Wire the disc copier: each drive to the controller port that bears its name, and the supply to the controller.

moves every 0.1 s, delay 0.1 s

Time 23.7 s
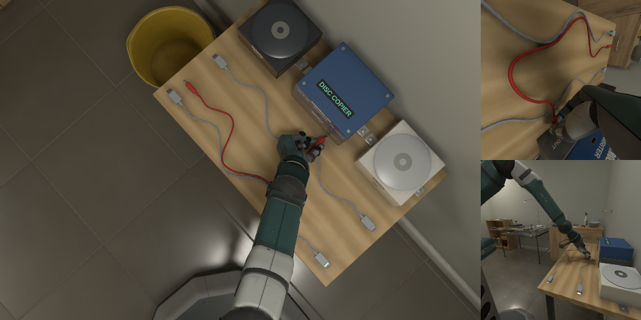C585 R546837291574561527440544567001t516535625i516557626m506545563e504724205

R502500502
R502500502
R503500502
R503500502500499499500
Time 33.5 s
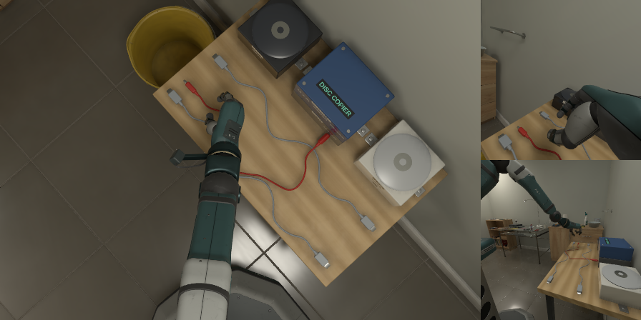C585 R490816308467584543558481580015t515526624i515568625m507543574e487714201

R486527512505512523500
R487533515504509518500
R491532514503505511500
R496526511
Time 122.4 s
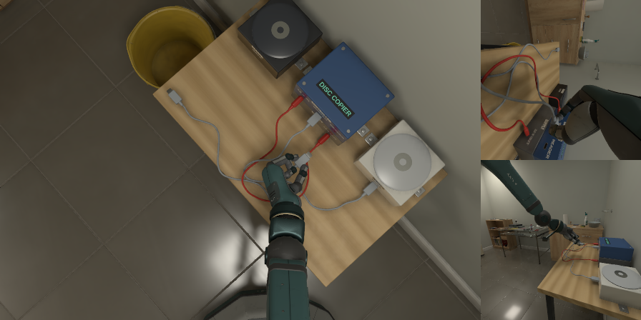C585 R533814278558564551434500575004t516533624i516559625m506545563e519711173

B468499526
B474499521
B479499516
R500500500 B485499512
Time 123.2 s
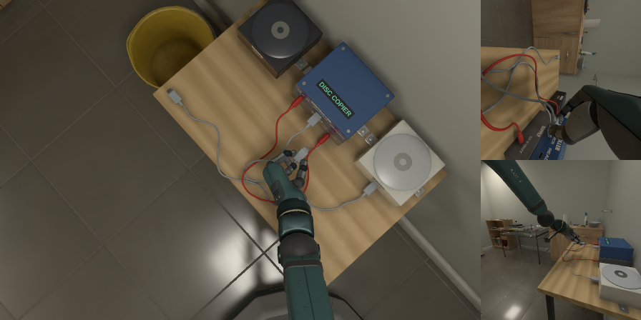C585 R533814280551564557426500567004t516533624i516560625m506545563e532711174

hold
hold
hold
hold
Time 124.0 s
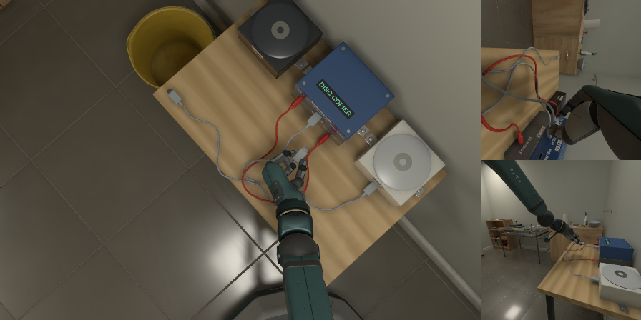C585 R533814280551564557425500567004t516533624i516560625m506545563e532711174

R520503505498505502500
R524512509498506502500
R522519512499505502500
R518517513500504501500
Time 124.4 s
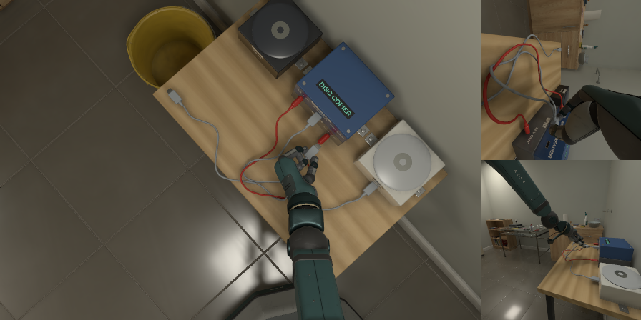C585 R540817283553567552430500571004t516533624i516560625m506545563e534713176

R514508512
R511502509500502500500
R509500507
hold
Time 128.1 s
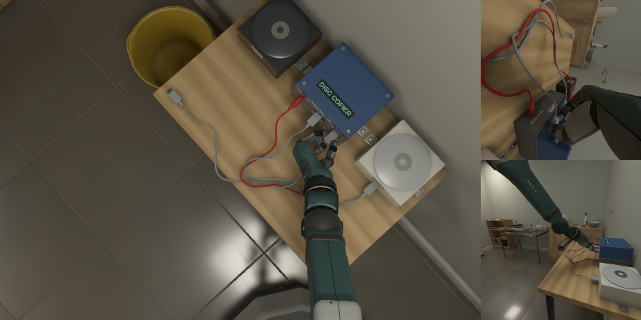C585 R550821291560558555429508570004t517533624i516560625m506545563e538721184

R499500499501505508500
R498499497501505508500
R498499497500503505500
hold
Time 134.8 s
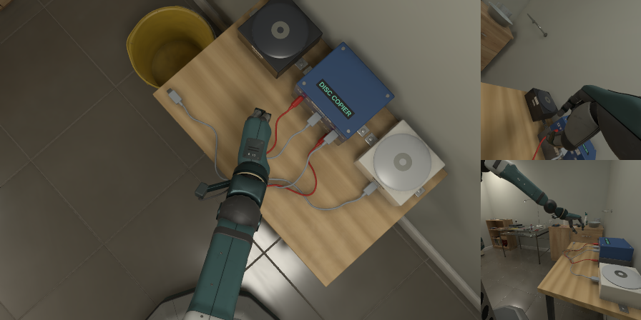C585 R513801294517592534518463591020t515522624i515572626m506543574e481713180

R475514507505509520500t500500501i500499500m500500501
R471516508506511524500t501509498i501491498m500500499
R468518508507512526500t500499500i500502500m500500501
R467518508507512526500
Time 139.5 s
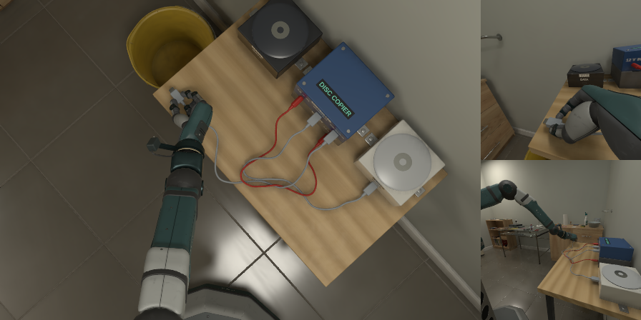C585 R471833315451565559577500564003t516534624i515562625m507544568e471739202

R532473465500506500500t501511496i502488496m500500497
R534476464500506500500t501514495i502486495m500500497
R534478464500506500500t501516494i502484494m500501498
R533479465499506500500t502519494i503482494m500501498
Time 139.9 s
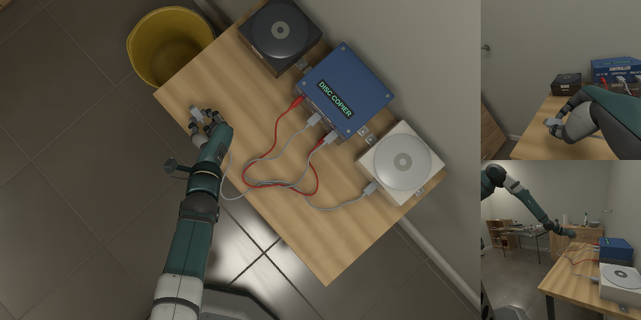C585 R484822302456564563582500558004t516534624i516562625m507544564e475725192

R528483470499506500500t502521492i503480492
R520488478500504500500t502523491i504478491
R511493489500502500500
Rt502516495i503484494
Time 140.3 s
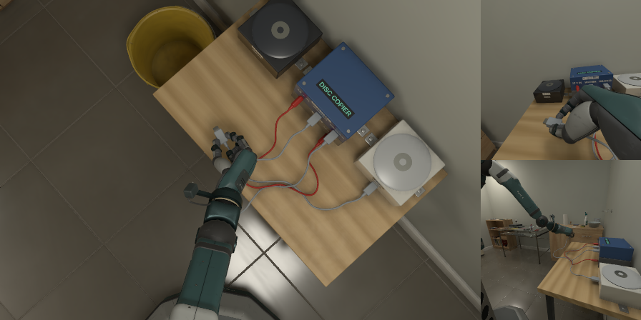C585 R495814289461564566586500551003t516535624i515562625m507545563e479715183

R501500500t501509498i502490497
hold
R500500500500500500500t501510497
Ri501490497
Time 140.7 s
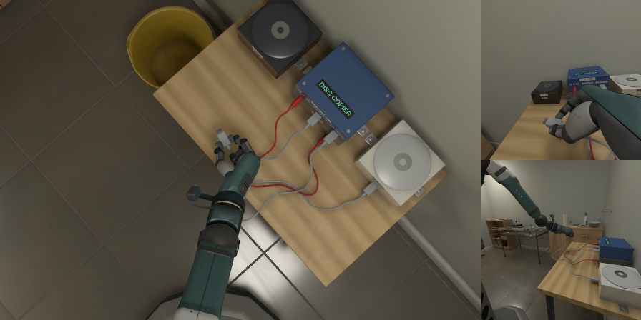C585 R496814288461565566586500551004t516534625i516562625m507545563e479715182

B502500498
B506500495
B511500491
B515500488
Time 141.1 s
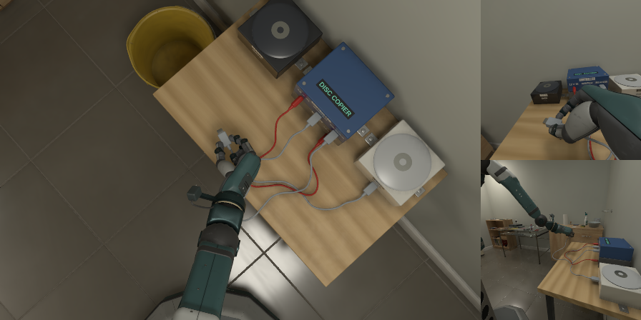C585 R497814288462565566587500550004t516534624i515562625m507545563e478715183

B520500484
B525500480
R500500500 B529499476
B533499473
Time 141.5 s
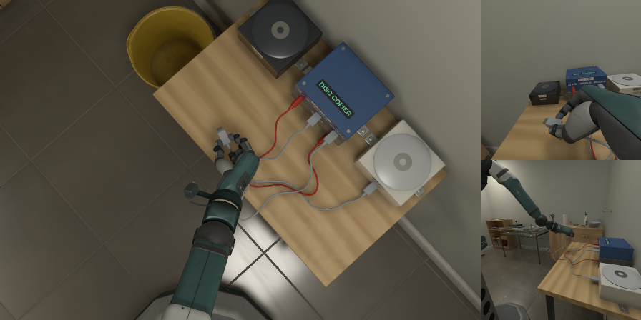C585 R496814289465565568589500546004t516534624i515562625m507545563e473715184

R501500500 B537499470
B541499468
R500500500 B546499463
B549498460
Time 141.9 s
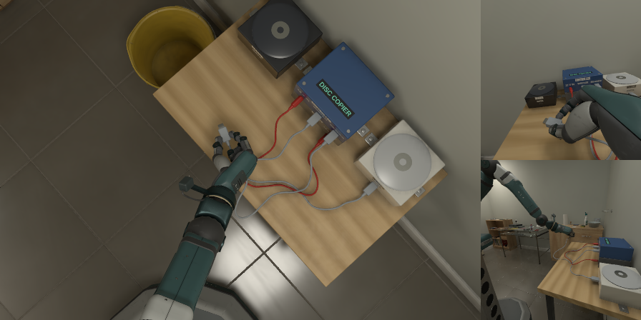C585 R496814291471565571593500538004t516534624i515562625m507545563e464715189

B553498456
B556498454
R500500500 B559497452
B562497449
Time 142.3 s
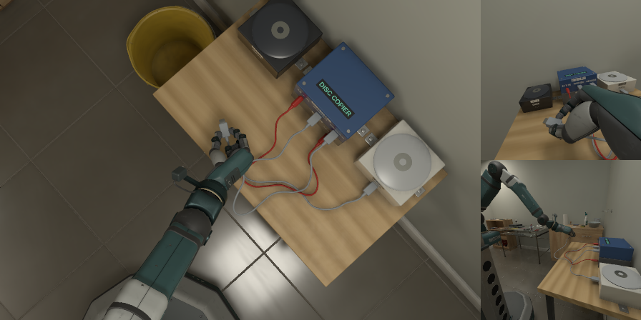C585 R496814293480565574597500526004t516534624i515562625m507545563e451715196

B565497448
B567497446
B569496443
R501500500 B571496442
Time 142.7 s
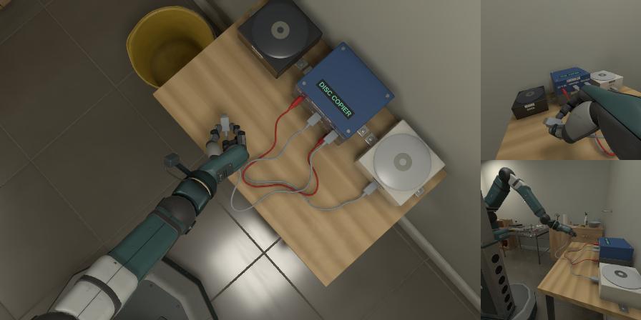C585 R496814296492565576599500510004t516534624i515562625m507545563e436715207

B573496441
B574495440
B575495439
B576495440
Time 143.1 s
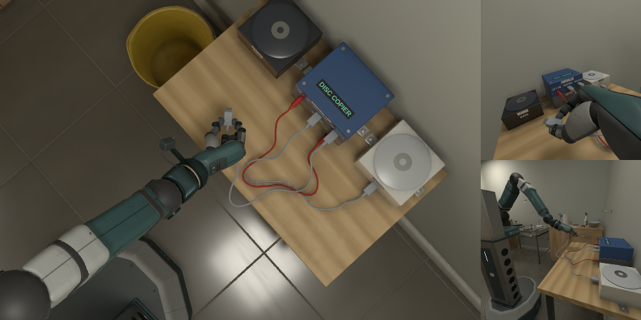C585 R497814299506565576600500492004t516534624i515562625m507545563e423715222

R500500500500500500500 B577495440
B577495439
B577495439
B576495439
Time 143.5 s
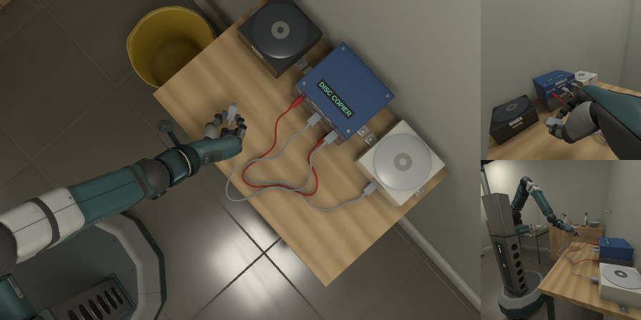C585 R498814302520565574597500474004t516534624i515562625m507545563e411715241

B576495439
B575495440
B574495441
B572496443
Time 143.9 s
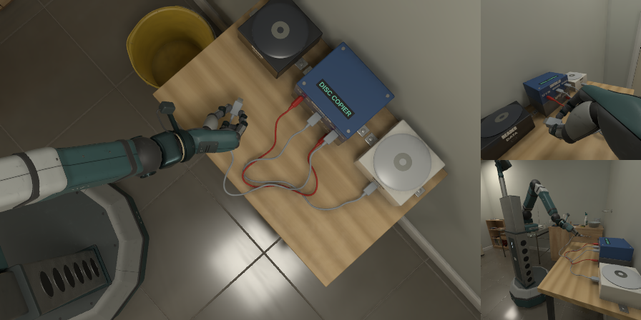C585 R501814305533565569590500456004t516534624i515562625m507545563e403715261

B570496445
B568496446
B566496448
B564497451
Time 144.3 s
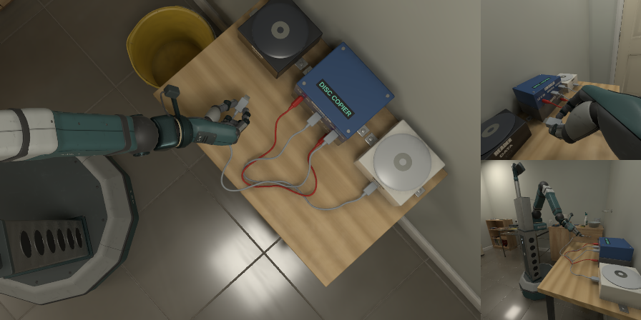C585 R503814307545565562581500441004t516534624i515562625m507545563e399715280

B561497453
B559497455
B555497458
R500500500 B552498461
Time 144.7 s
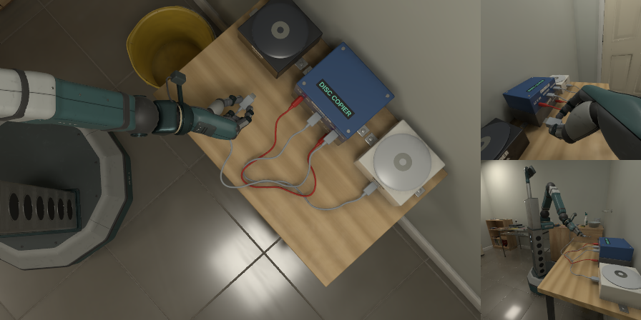C585 R505814309554565554571500430004t516534624i515562625m507545563e398715298

B548498464
B544498467
R500500500 B540499470
B536499475
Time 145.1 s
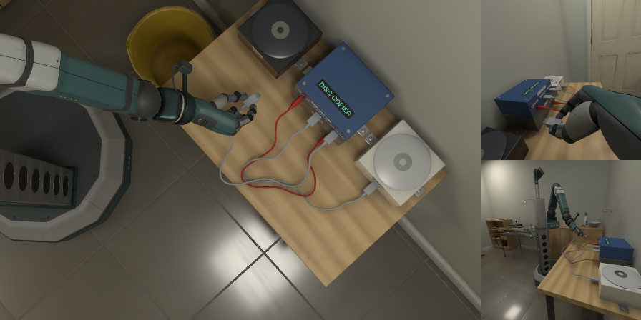C585 R507814310560565547562500421004t516534624i515562625m507545563e400715312

B532499477
B528499480
B524500485
R500500501 B519500489
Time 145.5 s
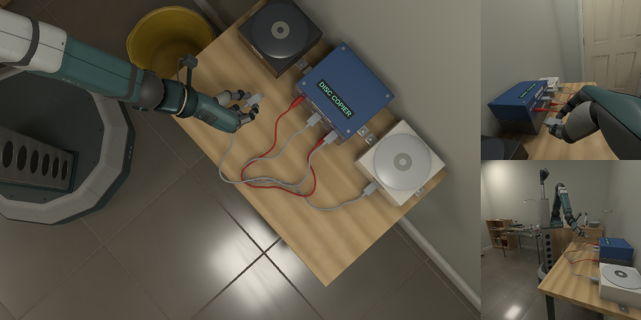C585 R509814310563565542555500417004t516534624i515562625m507545563e402715321

B514500490
B510500492
B505500495
hold
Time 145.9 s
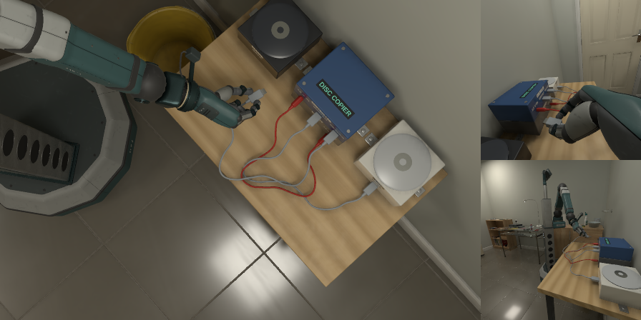C585 R509814312565565541553500415004t516534624i515562625m507545563e403715326

hold
R495506506500499500500 B500500500
R489513515499497501500
R484519522498496501500
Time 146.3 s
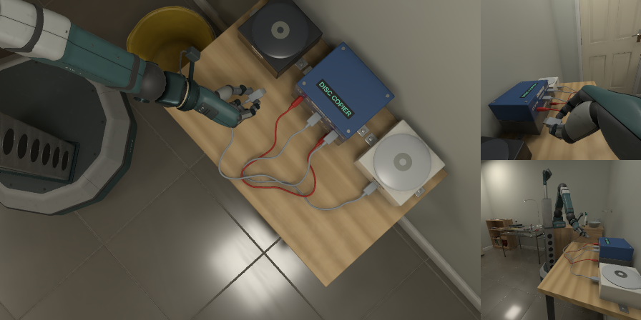C585 R509815313564565541554500416004t516534624i515562625m507545563e403715327

R481523525499495501500
R481527527499495501500
R484529527499495501500
R494531522499495501500
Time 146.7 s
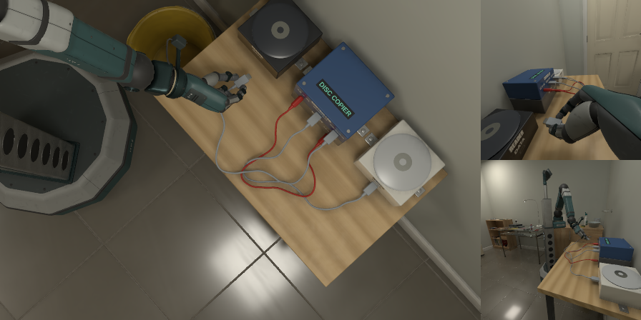C585 R501824324561566544559499419004t516534624i515562625m507545563e405717330

R505530518499496500500
R511521515500497500500
R512511513500497500500
R510503510
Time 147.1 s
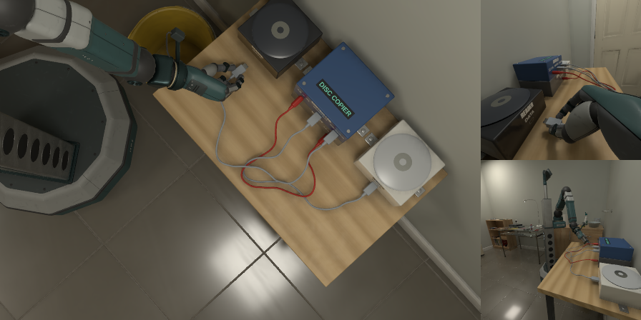C585 R502836332558567546564499423004t516534624i515562625m507545563e413724332

R508500507
hold
R501500501500500500500
hold
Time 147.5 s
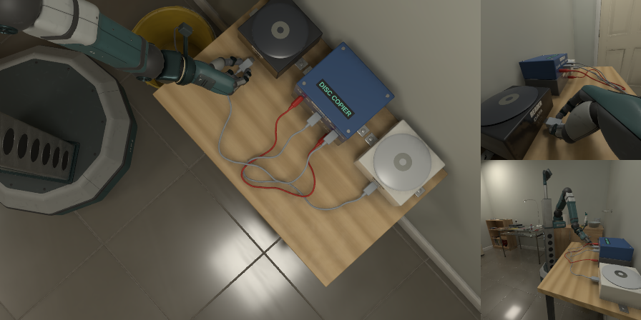C585 R505837335557567548565499424004t516534624i515562625m507545563e414726334

hold
R502500502500500499500
R503500503500500498500
R503500503
R502499502
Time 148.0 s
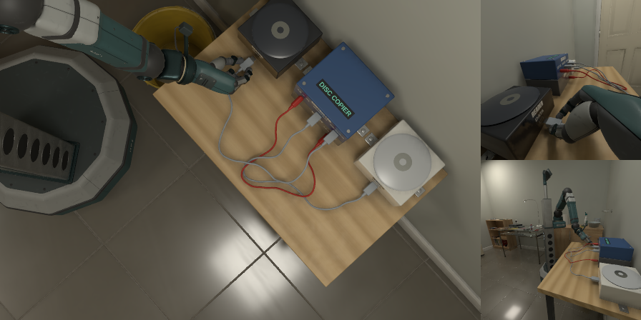C585 R506837335557566548566498425004t516534624i515562625m507545563e415727334

R502499502500500500500
R503500502
R503500502500500500500
R502500502
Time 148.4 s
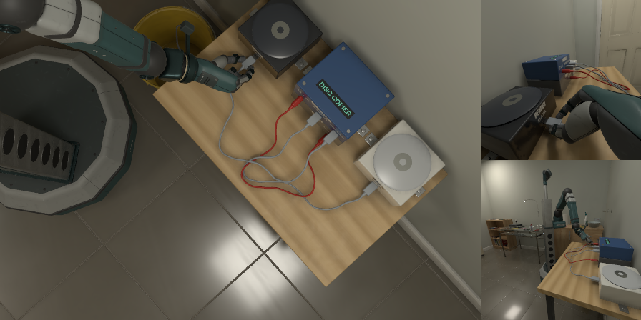C585 R507837336557566548566498425004t516534624i515562625m507545563e415727334

R502500502501500500500t502512496i502489496
R503500503502501500500t502514495i502486495
R504500503503501500500t503516495i503484495
R504500503502501499500t503518494i503482494
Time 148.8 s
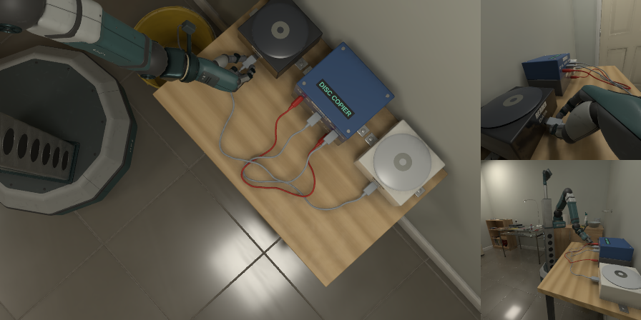C585 R507837337558565549566499424004t515534624i515562625m507545563e415727334

Rt504520493i504479492
R503501502501500500500t505522492i504477491
Rt505521492
hold
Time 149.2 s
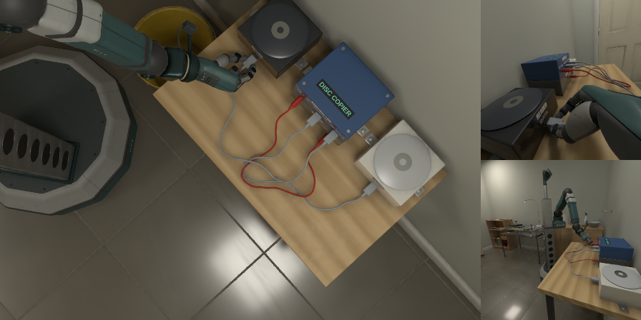C585 R507837337558564550565501424003t515535624i516562625m507545563e415728335

hold
R504500503t505525490i505474489
R504500503501500499500t506527488i506471487
R505499504502501499500t506528488
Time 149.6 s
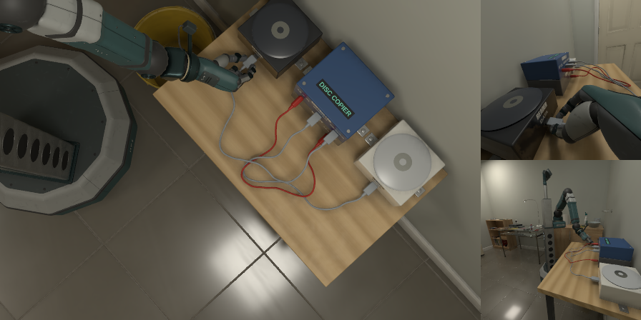C585 R507837337558564550565501424003t515535624i515562625m507545563e415728335

R505499505502501500500i506470486
R504500505502500500500
R503502506
R504504506
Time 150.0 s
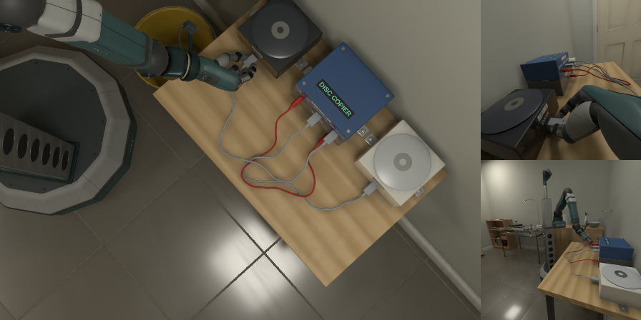C585 R508836338559562551564503423002t515536624i515562625m507545563e415728335

R505505505
R506504503
R507502503
R508500503
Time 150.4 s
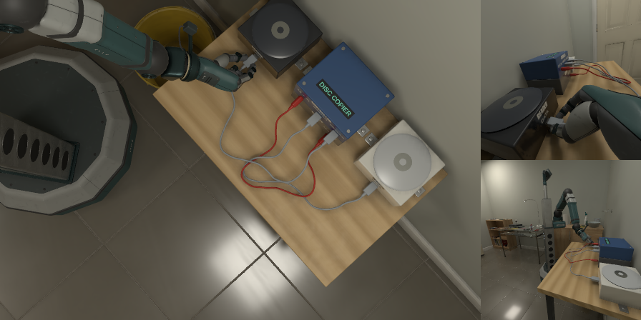C585 R508837338559562551563503423002t514536624i515562625m507545563e416728335

R507498503t505528487i506471487
R506497504
R504498505
R504501505
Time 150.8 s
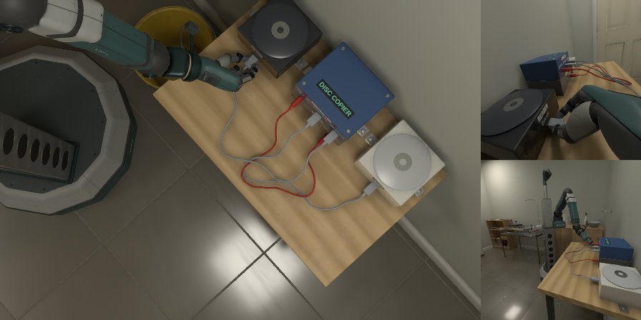C585 R509836338559562551563503423002t512537623i515562625m507545563e416728335

R504503505
R504503505
hold
hold
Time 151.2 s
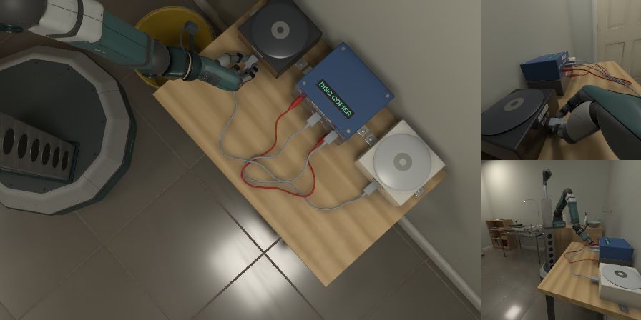C585 R508836338559562551563503423002t512537623i515563625m507545563e416728335

R503500506
R502499507499499500500
R502500507
R502502508500499499500
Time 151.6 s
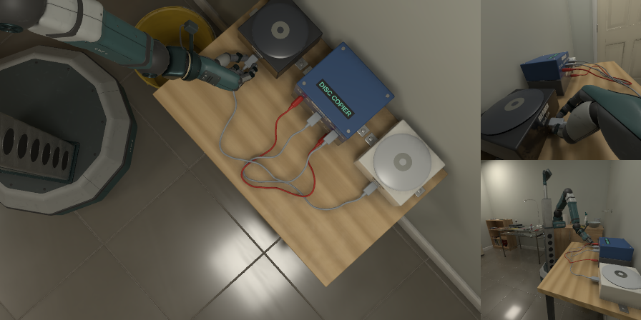C585 R508836338559563551564503423001t512537623i515563625m507545563e415728335

R502504508
R503505507500499500500t506525489i506469486
R505504505
R507503504
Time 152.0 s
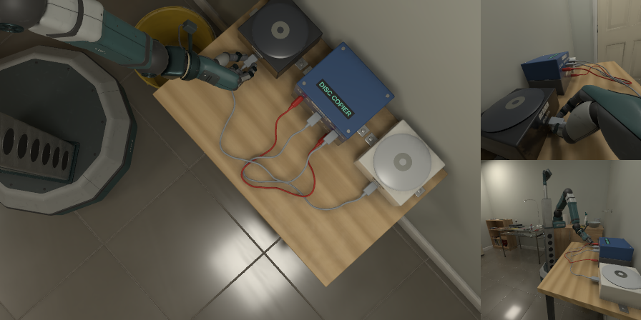C585 R508837338559562551564503423001t513538623i515564625m507545563e416728335

R507500504
R506498505t506526488
R505498506
R503499507
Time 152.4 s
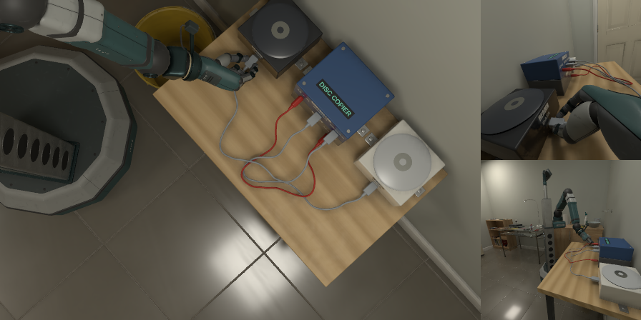C585 R509836338559562551564503423001t511538623i515563625m507545563e416728335

R503501507
R503503506
hold
hold
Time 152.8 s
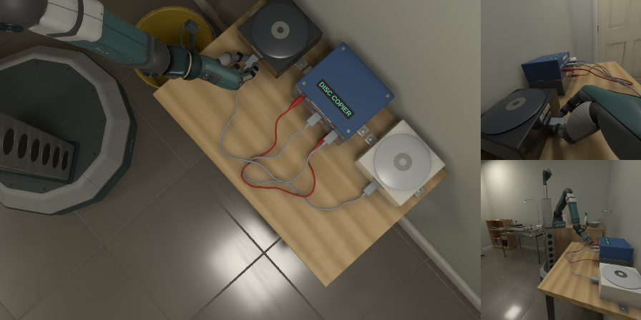C585 R509836338559562551564503423001t511538623i515564625m507545563e416728335

hold
R503500507
R502499508501499500500
R502500509
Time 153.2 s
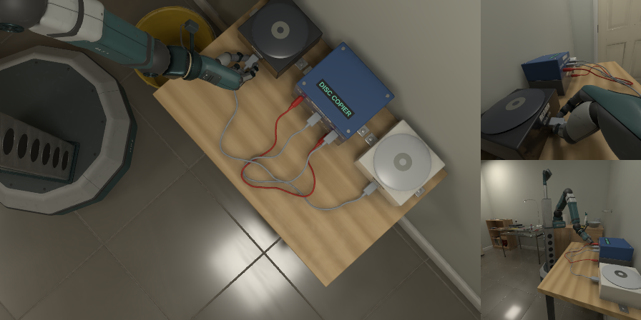C585 R509836338559562551564503423001t511538622i515564625m507545563e416728335

R501502509
R502504509
R503506508
R505505507
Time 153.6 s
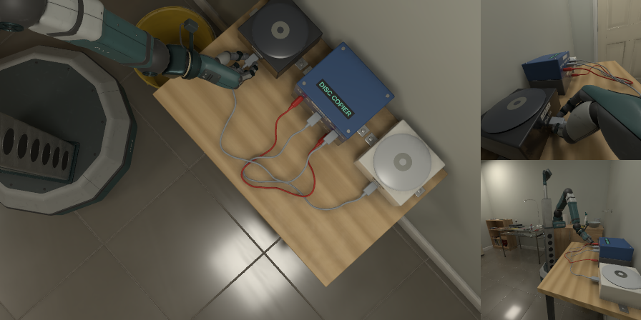C585 R508836339559562552564503423001t512538622i515565626m507545563e416728335

R506503505
R506500505
R505499505
R504498507
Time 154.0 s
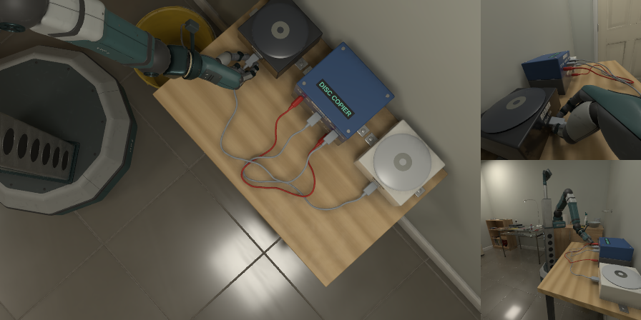C585 R509837339559562552564503423001t512538622i515564625m507545563e416729335

R503499508
hold
R504502507
hold
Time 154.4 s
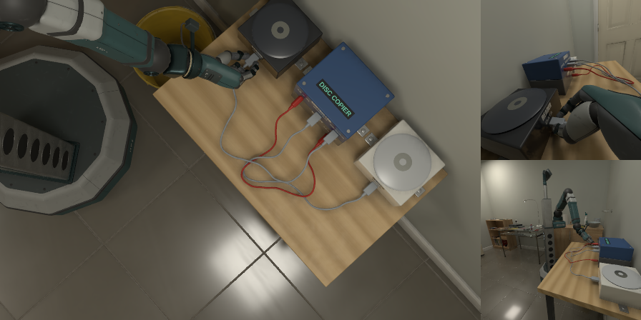C585 R509836339559562552564504423001t512538622i515564625m507545563e416728336

R504502507
hold
hold
R504502508501500500500
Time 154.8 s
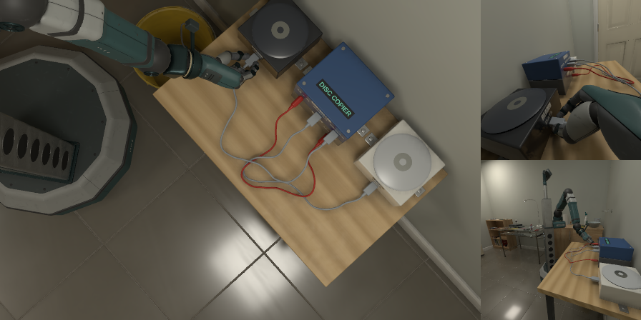C585 R509836339559562552564504423001t512538622i515564625m507545563e416728336

R505502508502500500500
hold
hold
R503501506497497500500
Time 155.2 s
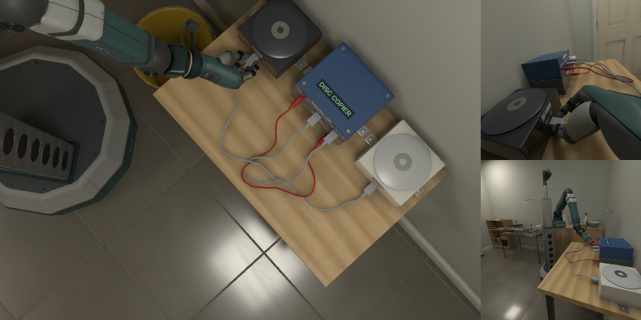C585 R509836339559561552563505423001t511538622i515564625m507545563e416728336

R501501504494496500500
R499500503492495500500
R498500502492495500500
R498500502495497500500
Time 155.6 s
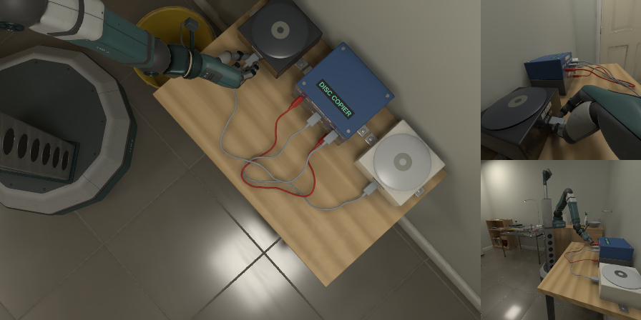C585 R509837339557565550566500425001t513538623i515564625m507545563e416728335

hold
hold
R500499500500500500500
hold
Rt503527488
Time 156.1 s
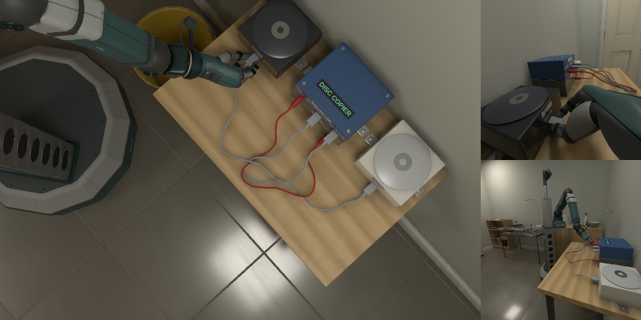C585 R509837339556567549568496427002t514537623i515564625m507545563e416728335

R499500501
Rt501517494i503481494
Rt500503499i500497499
Rt500498500i500502500
Rt500496500i500503500
Rt500490500i500507500m500500502
